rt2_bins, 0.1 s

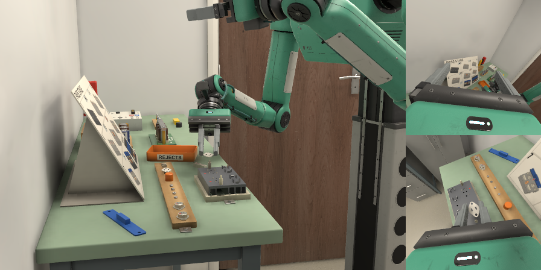R 513 6 92, 38 65 -66, 86 -51 0, 26. L 611 224 432, 34 -94 -7, -92 -35 18, 110. Base. Camera 1066 1077 388, -44 -87 -21, -89 45 -1

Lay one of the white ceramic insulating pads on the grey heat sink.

0 127 131 123 128 128 128 201 128 128 128 128 128 128 0 128 128 128
